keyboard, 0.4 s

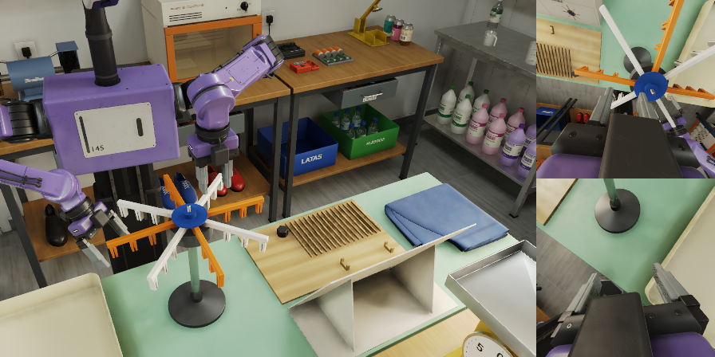R -362 875 847, 53 83 -17, -32 1 -95, 94. L -95 622 809, 0 100 0, -88 0 -47, 44. Base. Camera 1006, 2 60 80, 100 -3 0

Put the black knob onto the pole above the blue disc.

L> d103 f7 w48
